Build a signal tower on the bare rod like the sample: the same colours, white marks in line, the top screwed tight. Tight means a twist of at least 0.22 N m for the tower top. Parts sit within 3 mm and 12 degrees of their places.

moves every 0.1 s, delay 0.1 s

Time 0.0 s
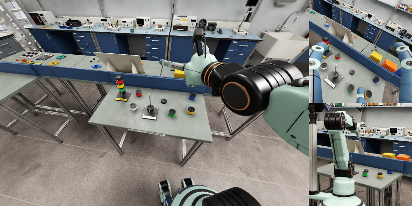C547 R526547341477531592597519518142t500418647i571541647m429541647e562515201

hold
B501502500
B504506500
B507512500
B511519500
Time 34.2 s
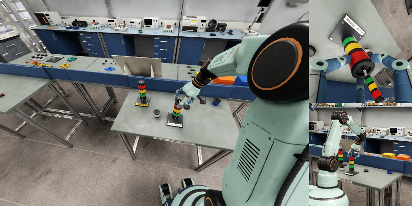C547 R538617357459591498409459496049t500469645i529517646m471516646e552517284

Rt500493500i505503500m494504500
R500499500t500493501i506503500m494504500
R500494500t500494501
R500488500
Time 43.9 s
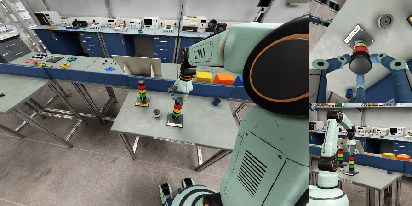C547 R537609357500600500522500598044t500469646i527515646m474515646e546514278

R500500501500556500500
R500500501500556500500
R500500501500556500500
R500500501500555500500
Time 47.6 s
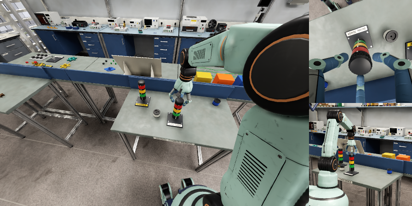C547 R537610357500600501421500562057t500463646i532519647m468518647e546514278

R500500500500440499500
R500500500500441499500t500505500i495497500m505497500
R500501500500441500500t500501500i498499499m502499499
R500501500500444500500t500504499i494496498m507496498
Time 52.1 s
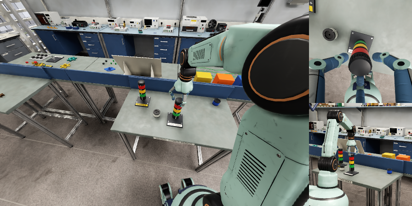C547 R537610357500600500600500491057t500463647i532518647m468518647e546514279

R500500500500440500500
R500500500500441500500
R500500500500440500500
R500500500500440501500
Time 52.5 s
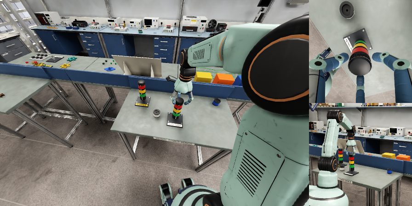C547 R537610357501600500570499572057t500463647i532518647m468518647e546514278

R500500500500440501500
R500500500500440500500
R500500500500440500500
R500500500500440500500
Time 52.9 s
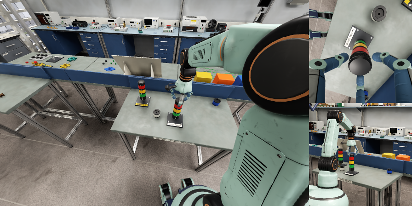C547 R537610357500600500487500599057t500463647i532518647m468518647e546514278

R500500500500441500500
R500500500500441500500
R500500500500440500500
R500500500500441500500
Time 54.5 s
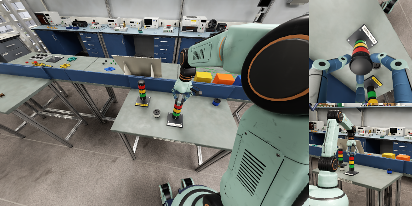C547 R537611357500600500400500504044t500470647i528515647m475514647e546515279

R500500500500560500500
R500499500500559500500
R499499500500559500500
R499500500500560500500
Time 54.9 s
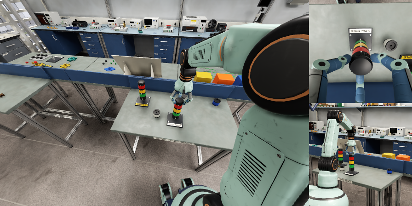C547 R537610357500600500440500580044t500470647i528515647m475514647e546514278

R499500501500561500500
R499499501500560500500
R499499501500560500500
R499499501500560500500
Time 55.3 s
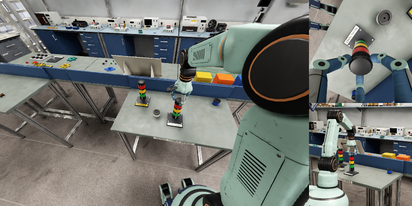C547 R537611357500600500525500597044t500470647i527515646m474513647e546514279

R499499501500560500500
R500499502500560500500
R500499502500559500500
R500499502501559500500
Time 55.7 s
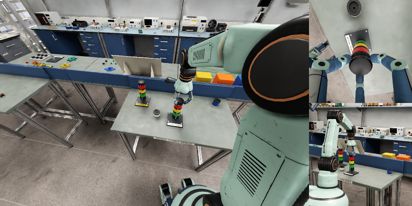C547 R537611357500600500595500531044t500470647i527515646m474513647e546515279

R500499502501560499500
R500499502500560499500
R501499502500559500500
R501499502501560500500
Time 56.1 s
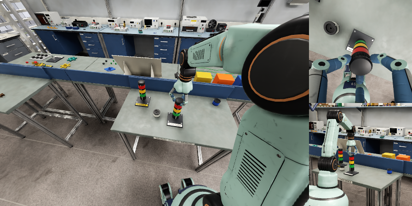C547 R537611357500600500590499456044t500470647i527516646m473513647e546515279

R501499501501560500500t500511496i486493495m517494494
R501499501500546500500t500506498i493496498m509497497
R501499501500524500500t500499500i500499500m500499500
Rt500497500i502501500m498501500
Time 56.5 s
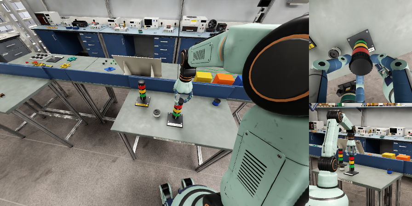C547 R537611357500600500536500407045t500470646i527516647m473514647e546514278

Rt500496500i503502500m497501500
Rt500494500i505503500m495503500
Ri503502500m496504499
Rm498503499
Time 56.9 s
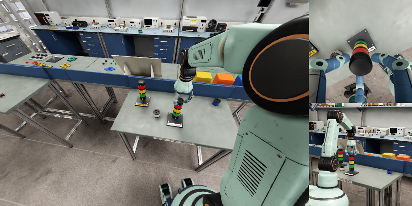C547 R537610357500600501534501406057t500464647i531519647m468517647e546514278

R500500500500487500500
R500500500500464500500
R500500500500448500500
R500500500500442500500
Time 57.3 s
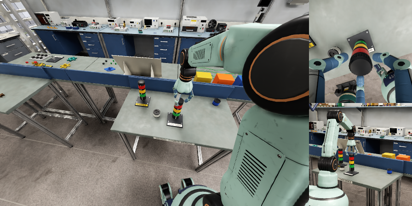C547 R537610357500600500572500430058t500463647i532519647m467518646e546514278

R500500500500441500500
R500500500500441500500
R500500500500441500500
R500500500500441500500
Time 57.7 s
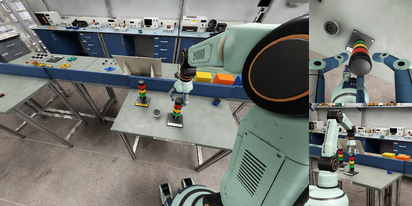C547 R537610357500600500600500500058t500463647i532519647m467518646e546514278

R500500500500441500500
R500500500500442500500
R500500500500442500500
R500500500500441500500
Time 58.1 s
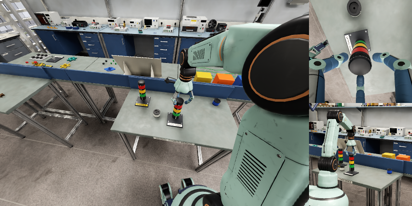C547 R537610357501600500563499577058t500463647i532519647m467518646e546514278

R500500500500442500500
R500500500500441500500
R500500500500441500500
R500500500500441500500
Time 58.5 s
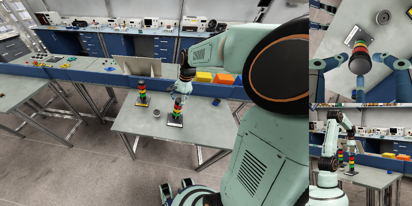C547 R537610357500600501481499598058t500463647i532519647m467518646e546514278

R500500500500442500500
R500500500500441500500
R500500500500441500500
R500500500500441500500
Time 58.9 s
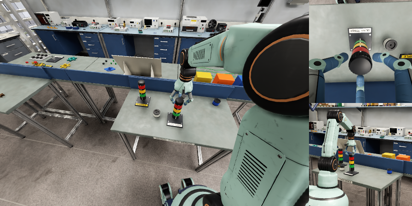C547 R537610357500600501412500548058t500463647i532519647m467518646e546514278

R500500500500441500500
R500500500500441500500
R500500500500441500500t500511500i491494500m510495500
R500500500500441500500t500504499i495497499m505498499
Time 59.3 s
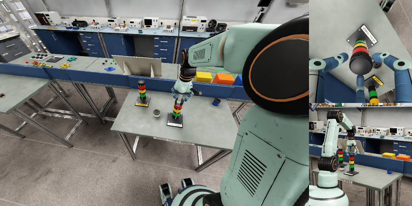C547 R537610357500600500412500453054t500465647i530518647m469517646e546514279

R500500500500454500500t500503500i497498500m503499500
R500500500500478500500t500502500i497498499m502499500
Rt500510498i489493496m510494497
Rt500515495i482488492m518490493
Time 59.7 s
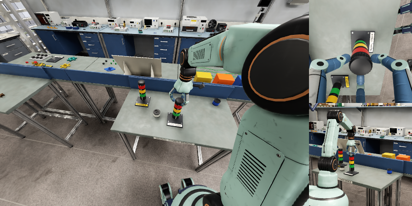C547 R537610357500600500439500421047t500469647i527517647m473516646e546514279

R500500501501513500500t500517493i479486490m520488491
R500500501500535500500
R500500500500551500500t500516494
R500500500500556499500
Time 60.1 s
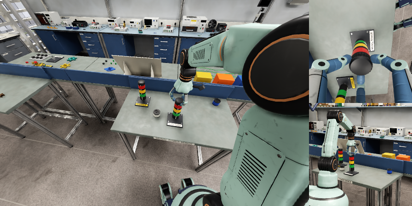C547 R537611357500600500411500455044t500471646i526516646m475516646e546514278

R500499500500557499500
R500499500500557500500
R500500500500556500500
R500500501500556500500
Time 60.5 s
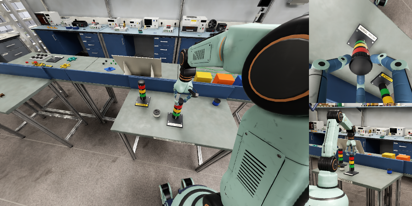C547 R537611357500600500404500527044t500471646i526516646m475515646e546514278

R500499501500556500500
R500499500500556500500
R500499500500557500500i478489491m517488492
R500499501500558500500
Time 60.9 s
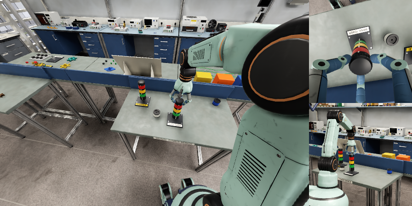C547 R537611357500600500466500594044t500470646i526516646m475515646e546514278

R500499501500556500500
R500499501500556500500
R500499501500556500500
R500499501500556500500
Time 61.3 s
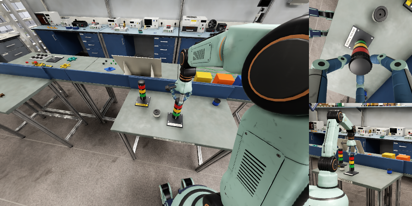C547 R537611357500600500538500592044t500470646i525516646m474514646e546515279

R500499501500557500500
R500499501500556500500i481488492m519490492
R500499501500556499500
R500499501500557499500
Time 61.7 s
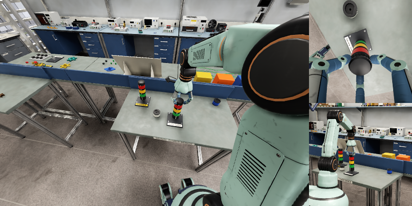C547 R537611357500600500598500522044t500470646i525516646m474514646e546515279

R500499501501556500500
R500499501501557500500
R500499501500554500500
R500499501500548500500
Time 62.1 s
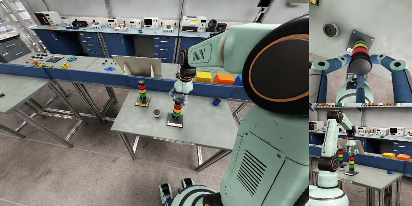C547 R537611357500600500583500444044t500470646i526515647m475516646e546514279

R501499501500541500500
R501499501500534500500i479489490m518486491
R501499501500527500500
R501499501500520500500i477491491m516485492
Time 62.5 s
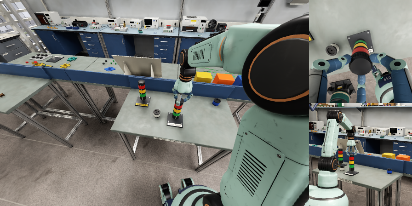C547 R537611357500600500544500410044t500470646i528514647m476517646e546514279

R501499501500513500500
R502499501500507500500i476493491m514483492
hold
Ri475494490m514482492
